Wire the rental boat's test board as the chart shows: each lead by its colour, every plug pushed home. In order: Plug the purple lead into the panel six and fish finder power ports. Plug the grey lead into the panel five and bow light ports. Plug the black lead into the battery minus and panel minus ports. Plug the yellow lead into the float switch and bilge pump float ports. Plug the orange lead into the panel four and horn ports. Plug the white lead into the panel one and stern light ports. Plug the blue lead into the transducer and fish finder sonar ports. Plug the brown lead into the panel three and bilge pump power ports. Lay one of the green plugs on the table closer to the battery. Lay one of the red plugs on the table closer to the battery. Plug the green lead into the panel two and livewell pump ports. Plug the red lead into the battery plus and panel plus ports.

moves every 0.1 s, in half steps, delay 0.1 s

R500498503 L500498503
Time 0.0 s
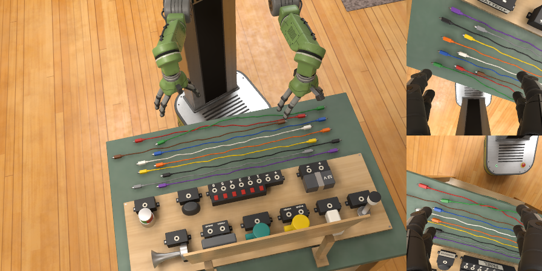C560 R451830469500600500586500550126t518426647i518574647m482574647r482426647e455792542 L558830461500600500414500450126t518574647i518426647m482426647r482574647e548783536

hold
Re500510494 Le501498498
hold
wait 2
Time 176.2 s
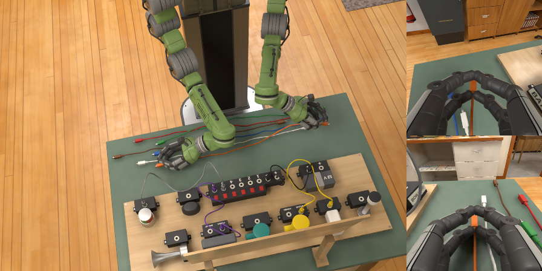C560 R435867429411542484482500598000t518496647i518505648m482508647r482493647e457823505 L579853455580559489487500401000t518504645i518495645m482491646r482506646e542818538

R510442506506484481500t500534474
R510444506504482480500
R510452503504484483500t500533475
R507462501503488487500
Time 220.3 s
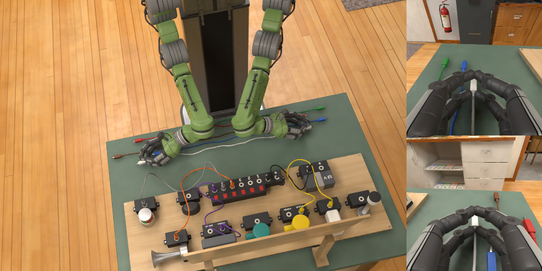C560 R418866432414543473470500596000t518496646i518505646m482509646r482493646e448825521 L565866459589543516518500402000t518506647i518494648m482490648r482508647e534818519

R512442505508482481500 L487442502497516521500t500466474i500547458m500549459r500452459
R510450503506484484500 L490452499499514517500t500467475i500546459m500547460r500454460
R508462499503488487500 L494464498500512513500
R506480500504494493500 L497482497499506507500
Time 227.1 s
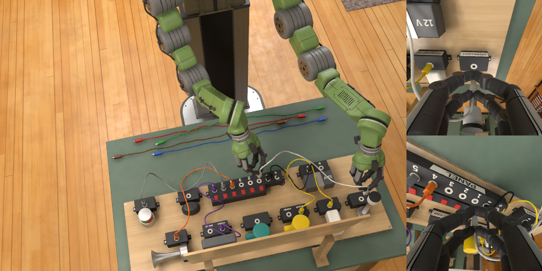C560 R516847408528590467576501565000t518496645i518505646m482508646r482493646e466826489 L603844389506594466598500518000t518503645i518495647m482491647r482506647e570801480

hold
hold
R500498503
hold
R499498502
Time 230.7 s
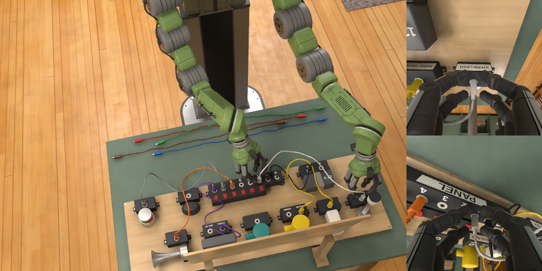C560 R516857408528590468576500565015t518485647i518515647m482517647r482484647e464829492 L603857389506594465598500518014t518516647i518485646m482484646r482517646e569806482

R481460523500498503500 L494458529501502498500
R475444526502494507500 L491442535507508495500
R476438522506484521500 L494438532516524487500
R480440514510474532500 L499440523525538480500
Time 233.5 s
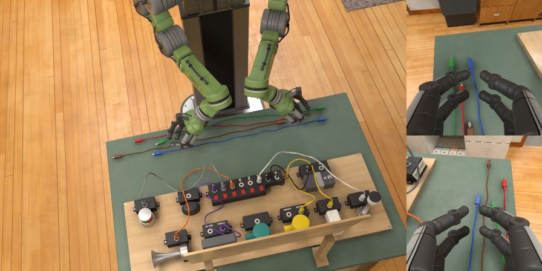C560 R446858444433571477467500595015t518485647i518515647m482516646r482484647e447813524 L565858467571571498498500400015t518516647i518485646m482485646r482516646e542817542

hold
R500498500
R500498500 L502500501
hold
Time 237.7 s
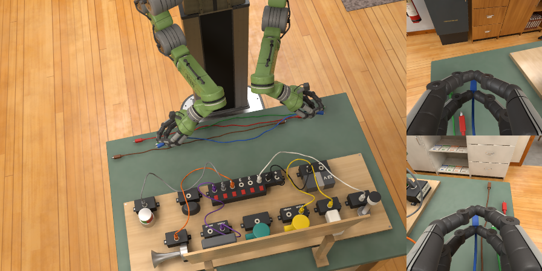C560 R436852442424559471465500594000t518498646i518506648m482509647r482494647e446815527 L577853467580559491489500401000t518504645i518495645m482491646r482507646e544819548

Lt500478486i500532478m500535477r500466477
Lt500477485i500533477m500536475r500465476
Lt500476485i500534476m500537474r500464475
R500502503 Lt500476484i500535475m500538473r500463474
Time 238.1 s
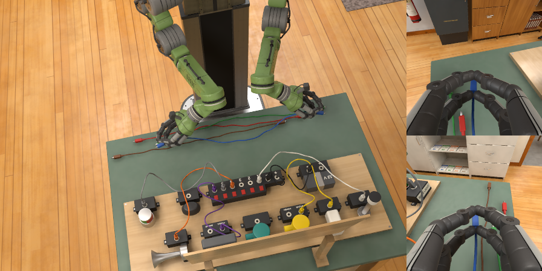C560 R436852442424559471465500594000t518498646i518506648m482509647r482494647e446815527 L576853467580559491488500401000t518504645i518495645m482491646r482507646e544819548

Lt500475484i500536474m500539472r500462473
Lt500474483i500537473m500540471r500461471
Lt500474482i500538472m500541470r500461470
Lt500473482i500539471m500542469r500460469
Lt500472481i500539470m500542468r500459468
Lt500472480i500540468m500543466r500458467
Lt500471479i500541467m500544465r500457465
Li500542466m500545464r500457464
Lt500470478i500542465m500545463r500456463
Li500543464m500546462
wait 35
B500498500
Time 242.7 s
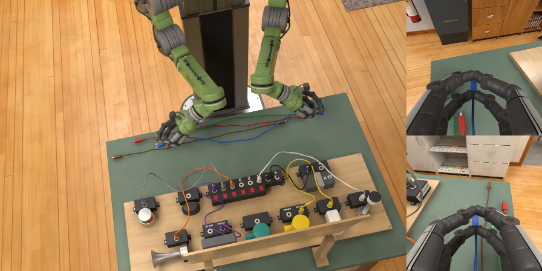C560 R436853442424559472465500594000t518498646i518506648m482509647r482494647e446815527 L576853467580559491488500401000t518504645i518495645m482492646r482507646e544819548

B500489500
B500475500
B499461501
B499452501
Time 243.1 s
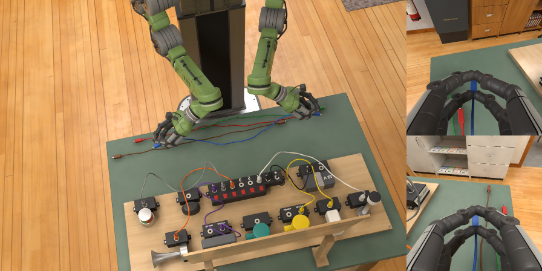C560 R431852441424558471465500594000t518498646i518506648m482509647r482494647e441815526 L571853466580559491488500401000t518504645i518495645m482492646r482507646e539819547

B499449501
B499452501
B499460501
B500473500
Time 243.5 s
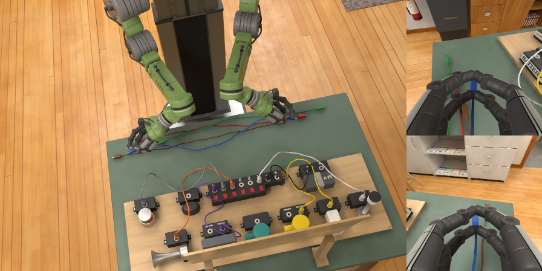C560 R407853437425559471465500593000t518498646i518506648m482509647r482494647e420815523 L548852463581558491489500401000t518504645i518495645m482492646r482507646e518819544

hold
hold
hold
hold
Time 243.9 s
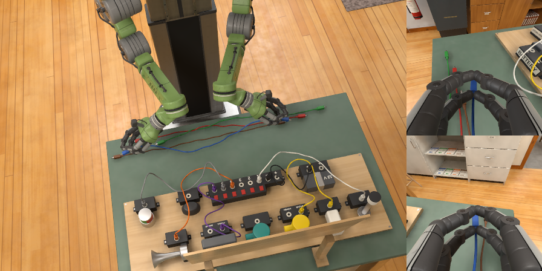C560 R405853436424559471465500593000t518498646i518506648m482509647r482494647e414815521 L545853462580559491489500401000t518504645i518495645m482492646r482507646e511819543

hold
hold
hold
hold
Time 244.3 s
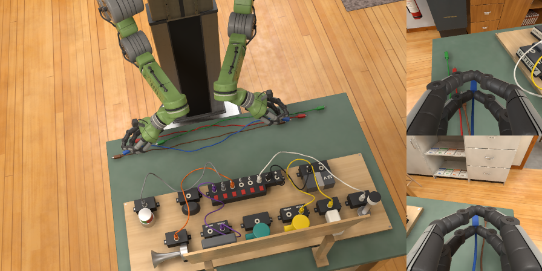C560 R404853436424559471465500594000t518498646i518506648m482509647r482494647e414815521 L544853462580559491489500401000t518504645i518495645m482492646r482507646e512819543

hold
hold
hold
hold
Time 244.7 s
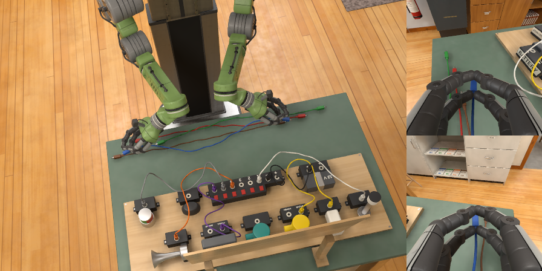C560 R404853436424559471465500594000t518498646i518506648m482509647r482494647e414815521 L545853462580559491489500401000t518504645i518495645m482492646r482507646e512819543

hold
hold
hold
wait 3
R500484494498504496500 L495482493497496503500
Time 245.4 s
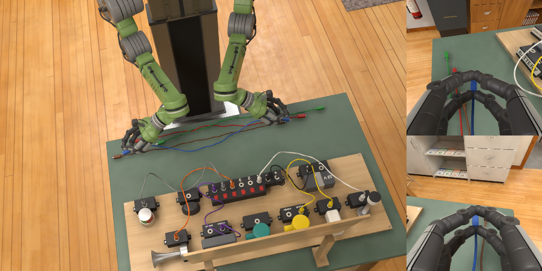C560 R404853436424559471465500594000t518498646i518506648m482509647r482494647e414815521 L545853462580559491489500401000t518504645i518495645m482492646r482507646e512819543

R499466483497508492500e510502482 L492466482494492508500
R499448470493512486500e516500466 L487448466490486512500
R499438457493516481500e523496449 L483438452487482515500
R501430440491522477500e528486427 L481430436484478518500
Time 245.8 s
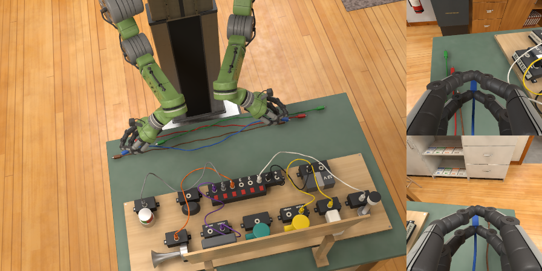C560 R404846433426562474470505595000t518498646i518506648m482509647r482494647e416815518 L543846458578562493495495400000t518504645i518495645m482492646r482507646e510817537

R503432429490524475500e528466411 L481432423483474523500e485472398
R505438417488524474500e524454405 L482438413482474524500e487468389
R507448414489524472500e513476445 L481448408481474523500e490452392
R510456411488526471500e515456397 L481456405479472524500e497470442
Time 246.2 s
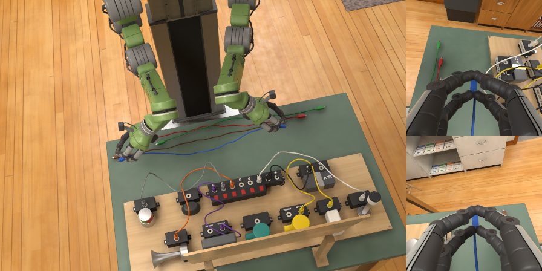C560 R405833418435573481488515598000t518498646i518506648m482509647r482494647e421808500 L539833442568573498515484402000t518504645i518495645m482492646r482507646e507810516

R513464408489526470500 L481464402478472526500e500456395
R515472405488526471500 L479474398481472526500e502454393
R518480405486526470500 L478480397479472524500
R521486408485526469500 L475488400476472525500
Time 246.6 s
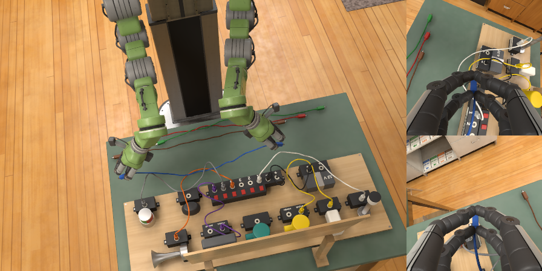C560 R408826398448585486512523597000t518498646i518506648m482509647r482494647e424799477 L534826420554584500539475411000t518504645i518495645m482492646r482507646e507799493

R526490411483528467500 L471490402474470528500
R530496418483530464500 L464496406474468530500
R537500426482532463500 L458498411470466532500
R542502439480534462500 L450502423470464532500
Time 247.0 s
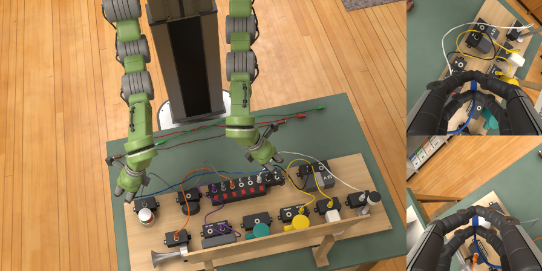C560 R414824378467593487539526589000t518498646i518506648m482509647r482494647e424792458 L528824398537593497563472428000t518504645i518495645m482492646r482507646e507792473

R546504452481534460500 L445504435469464534500
R547506469481534460500 L439506451469464534500
R551508483481534460500 L436508464470462535500
R554510496481534460500 L434510475470462535500
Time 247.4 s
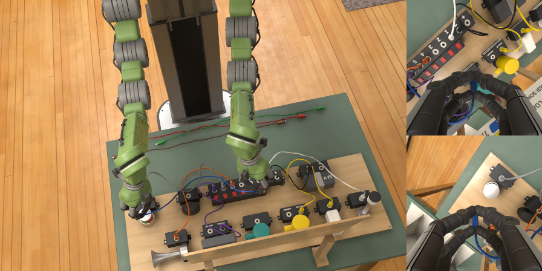C560 R424825366489598481567521572000t518498646i518506648m482509647r482494647e422791450 L515825382518597485586477454000t518504645i518495645m482492646r482507646e507791465

R553512506484534460500 L433512483471464533500
R549514513484532463500 L438514492474466530500
R545512518488528468500 L446512499477470527500
R540508518491518479500 L455510504484482518500
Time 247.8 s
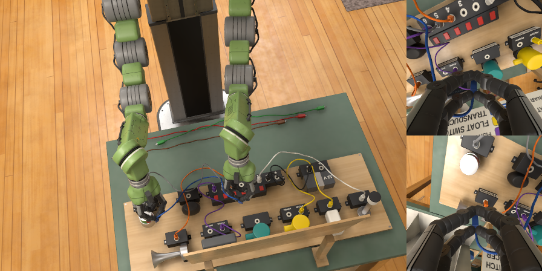C560 R435827365510595470586507550000t518498646i518506648m482509647r482494647e421801454 L501827377502595468598493482000t518504645i518495645m482492646r482507646e505799467

R532504514495508490500 L466506505492492509500
R518502510 L480504504
R506502505
hold
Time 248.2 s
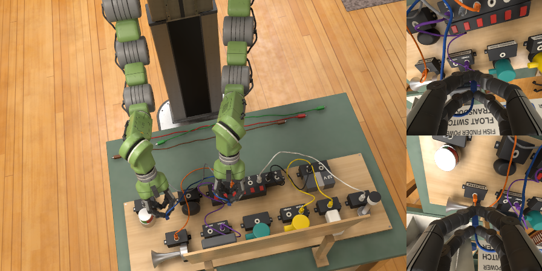C560 R442828367516592464591500543000t518498646i518506648m482509647r482494647e422807457 L494828377497592461600500492000t518504645i518495645m482492646r482507646e503804470

hold
hold
hold
R502496504 L502496504
R502496504 L503496505
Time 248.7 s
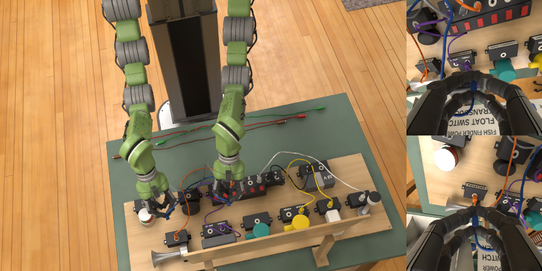C560 R442828367516592465590500543000t518498646i518506648m482509647r482494647e422807458 L493828377497592461600500492000t518504645i518495645m482492646r482507646e503805470

R502496504
hold
hold
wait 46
R510498525 L490500494497500500500
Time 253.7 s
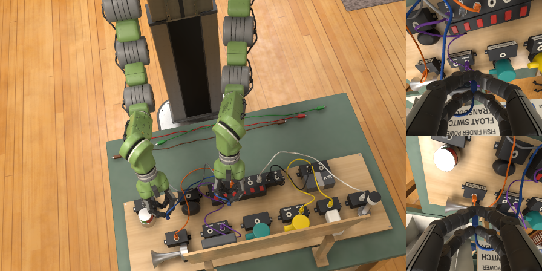C560 R442828368516592465590500543000t518498646i518506648m482509647r482494647e422807458 L494828377497592461600500492000t518504645i518495645m482492646r482507646e503805471

R521500549498502499500 L476502485
R529506567497504497500 L464506480494502500500
R535514580498504499500 L457510476492504501500
R538526585498504499500 L454524474489506501500
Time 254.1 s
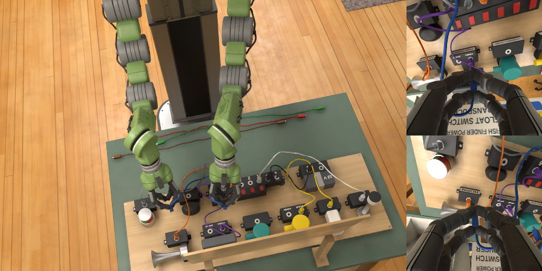C560 R446828376517591463591500541000t518498646i518506648m482509647r482494647e424812464 L489829374496591459600500491000t518504645i518495645m482492646r482507646e501803469

R538538585497506497500 L455536472487506502500
R533552573497508497500 L463552476487506502500
R527562557498508499500 L472560481486508501500
R518560537498504499500 L482560490487506502500
